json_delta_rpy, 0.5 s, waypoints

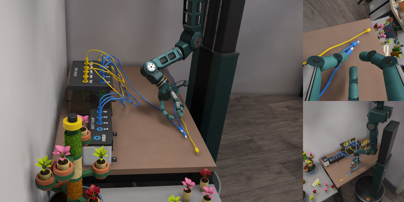R 214 207 837, 5 84 -54, 93 16 33, 27, tips 0 -22 152, 19 11 153, -19 11 153. Base. Camera 954 1228 1529, -46 -77 -45, -88 47 8

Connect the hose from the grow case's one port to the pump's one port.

{"arm": {"position": {"x": -8.6, "y": -3.6, "z": -14.0}, "rotation": {"roll": 0.1, "pitch": -5.6, "yaw": 7.1}, "thumb": {"thumb_x": 0.0, "thumb_y": -0.2, "thumb_z": 0.1}, "index": {"index_x": 0.0, "index_y": 0.6, "index_z": 0.1}, "middle": {"middle_x": 0.0, "middle_y": 0.1, "middle_z": 0.1}}}
